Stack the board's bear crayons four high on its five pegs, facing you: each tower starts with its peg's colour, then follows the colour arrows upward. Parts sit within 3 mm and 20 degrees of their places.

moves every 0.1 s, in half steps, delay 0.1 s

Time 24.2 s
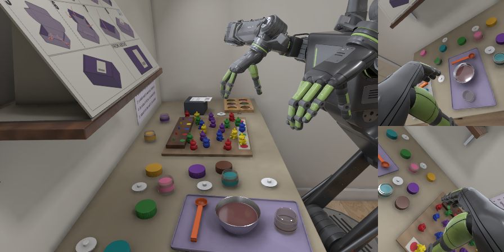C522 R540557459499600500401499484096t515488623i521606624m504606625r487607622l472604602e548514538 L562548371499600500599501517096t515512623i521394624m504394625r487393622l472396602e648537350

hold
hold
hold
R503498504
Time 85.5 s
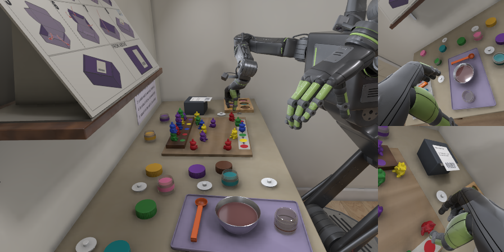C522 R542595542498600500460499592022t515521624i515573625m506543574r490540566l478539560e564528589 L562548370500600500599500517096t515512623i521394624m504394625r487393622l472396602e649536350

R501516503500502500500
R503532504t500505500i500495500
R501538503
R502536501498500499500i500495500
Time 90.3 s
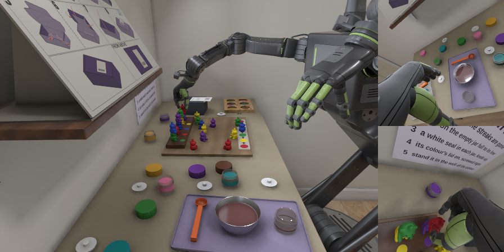C522 R483592542503600497429504570023t515520625i515573626m506544569r490542561l478540556e556527577 L562548370500600500599500517096t515512623i521394624m504394625r487393622l472396602e648537350

R504488502m500500502r500500502
R512476507r500500502
R527464512502502501500m500500502l501500501
R549474522503502504500m500500502r500499501l501500501
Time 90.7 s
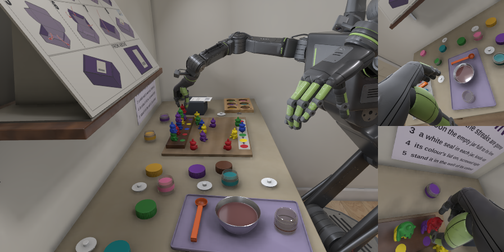C522 R484589543503600497429504571022t515521625i515573626m506543572r490542564l478540558e556526578 L562548370500600500599500517096t515512623i521394624m504394625r487393622l472396602e648537350

R571502533504502505500r500499501e538494552
R570528535503502504500l500499501e539502550
R554544527r500499501
R533542515502500501500
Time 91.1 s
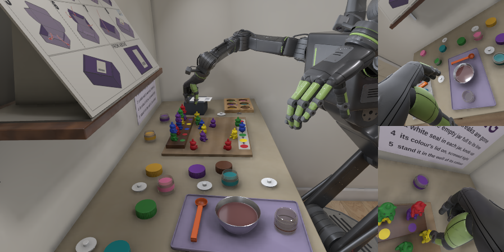C522 R496589549500600500430500572022t515521625i515573626m506543574r490541565l479540559e563524587 L562548370499600500599501517096t515512623i521394624m504394625r487393622l472396602e648536350

R515528506
R504512500500500500500
R500502500
hold
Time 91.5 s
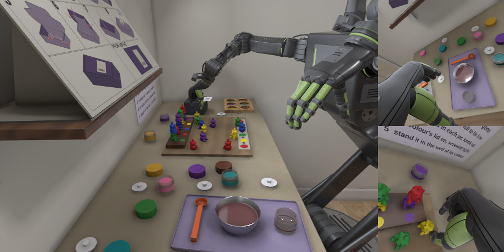C522 R500596550499600500430499572022t515521625i515573626m506543574r490540566l478539560e565527590 L562548370500600500599500517096t515512623i521394624m504394625r487393622l472396602e648537350

R502498501
hold
R502508501
R503522499500498500500t500502500i500496500
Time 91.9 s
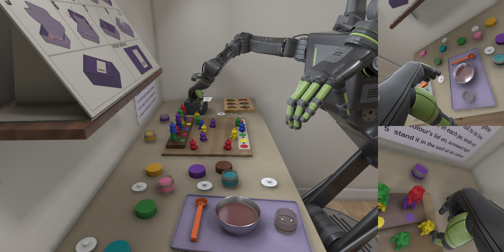C522 R500596550499600500430499572022t515521625i515573626m506543574r490540566l478539560e565527590 L562548370500600500599500517096t515512623i521394624m504394625r487393622l472396602e648537350

R503534499t500506500i500492500
R502536501500498500500
R502530501t500505500i501492500
R502520501t500505500i501492500
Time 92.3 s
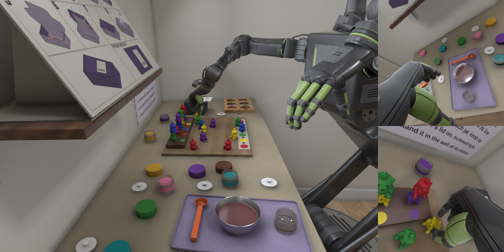C522 R500603550499600501429499571013t515527625i515566626m506543574r490540566l478539560e564530589 L562548370500600500599500517096t515512623i521394624m504394625r487393622l472396602e648537350

R502512501t500505500i501492500
Rt500501500i500496499
Rt501506498i501493497m500500499r500500499l501500499
Rt501508498i501492497m500500497r500500497l501501497
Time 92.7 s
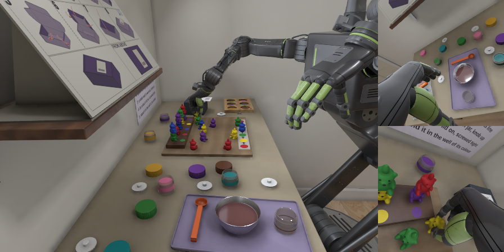C522 R500605550499600500429499571010t515528625i515562626m506543574r490540566l478539559e564532589 L562548370500600500599500517096t515512623i521394624m504394625r487393622l472396602e648537350

Rt500510497i501491497
Rt500510498i501492498m500500497r500500497
Rt500509498m500500497r500500497l500500498
R502492501i501491498m500500497l500500498
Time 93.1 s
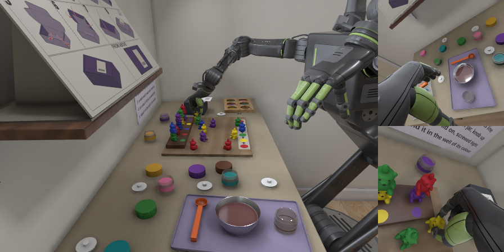C522 R500605550499600500429499571008t515529624i515561626m506543571r490540563l479540557e564532589 L562548370500600500599500517096t515512623i521394624m504394625r487393622l472396602e648537350

R502484501m500500497r500500497l500500498
R499466490500490500500m500500497r500500497l501501498
R489442474498478499500e505472503
R478422452498460499500m500500497r500501498l500501498e500464496
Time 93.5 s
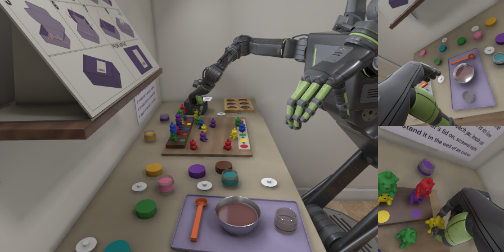C522 R500600549499600500426499567008t515529625i515561626m507544567r490540559l479540554e564530589 L562548370500600500599500517096t515512623i521394624m504394625r487393622l472396602e648537350

R470412429498442499500e497460489
R466410416498432499500
R463412412499430497500m500501499r500502499
R461426413499428497500
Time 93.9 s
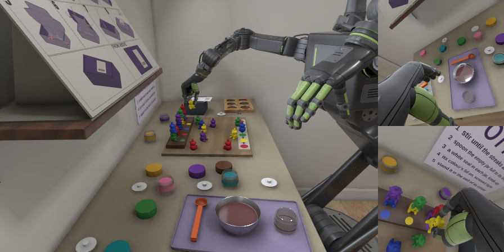C522 R493582533501600500405501530008t515529625i515561626m507544565r490541558l478541552e563523587 L562548370500600500599500517096t515512623i521394624m504394625r487393622l472396602e648537350

R461448413498426499500
R462484414500426500500e471500457
R463518412500428500500
R464548415501432498500
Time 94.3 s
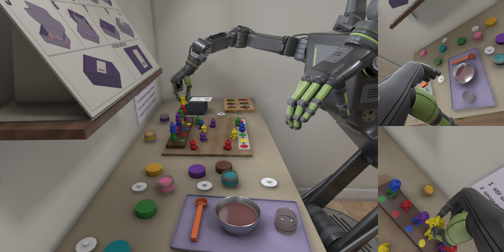C522 R485575514503600501403503477009t515529625i515561626m507545564r490543557l478541552e558520579 L562548370500600500599500517096t515512623i521394624m504394625r487393622l472396602e648537350

R466566420500436500500
R475560441500448500500
R486540467500468500500
R496518486499486502500
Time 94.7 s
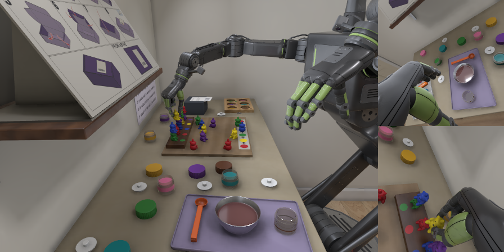C522 R478586498504600503421505439009t515529625i515561626m507545564r490543557l478541552e550529565 L561548370500600500599500517096t515512623i521394624m504394625r487393622l472396602e648537350

R501508498
hold
hold
hold
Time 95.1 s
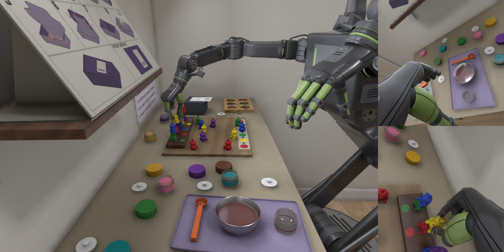C522 R478588497503600503423504436009t515529625i515561626m507545564r490543557l478541552e549531564 L562548370499600500599500517096t515512623i521394624m504394625r487393622l472396602e648537350

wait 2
R504502502497498501500
R503506504495498502500
R501510503
R501510503
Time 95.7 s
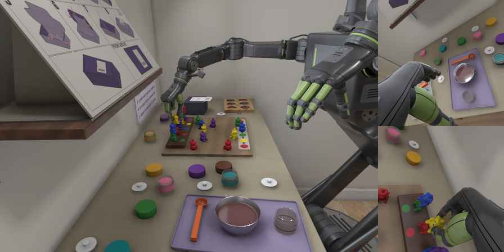C522 R478589497502600501423502436009t515529625i515561626m507545564r490543557l478541552e550533565 L562548370500600500599500517096t515512623i521394624m504394625r487393622l472396602e648537350

R502508501
R502508501
R502508501
R503506504t500506498i501493498
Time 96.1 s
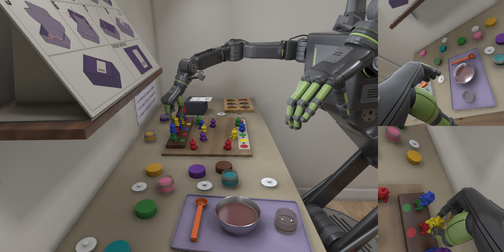C522 R478591497502600501423502436009t515529625i515561626m507545564r490543557l478541552e549534564 L562548370500600500599500517096t515512623i521394624m504394625r487393622l472396602e648537350

R503504504t500502500i500498500
Rt500499500i500501500
R501496503t500497500i500503500
R501492503t500495500i499505500
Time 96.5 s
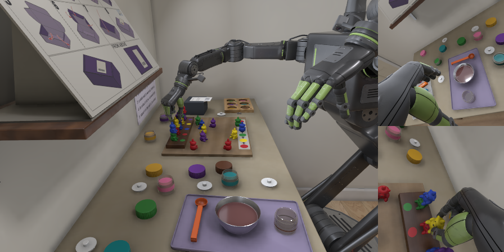C522 R478593497502600501423502436010t515528625i515562626m507545564r490543557l478541552e549534564 L562548370500600500599500517096t515512623i521394624m504394625r487393622l472396602e648537350

Rt500489500i499513499m500500502r500499502l500499503e499490497
Rt500494500i500510499m500497505r500497504l500499504
Rt500498500i500506499r500498506l500499503
Rm500500507r500499505
